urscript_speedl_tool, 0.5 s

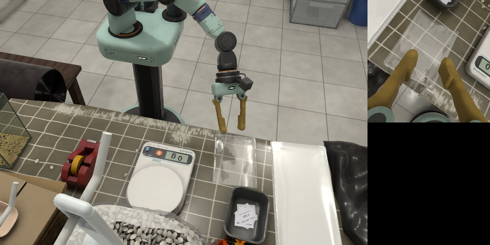R 141 646 519, 11 74 -66, -98 -1 -17, 35. Camera 737, 1 77 63, 100 -1 0

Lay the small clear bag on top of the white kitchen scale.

speedl(in_tool([-0.008, -0.001, 0.115, 0.14, -0.07, -0.16]), a=5)
rq_move(166)
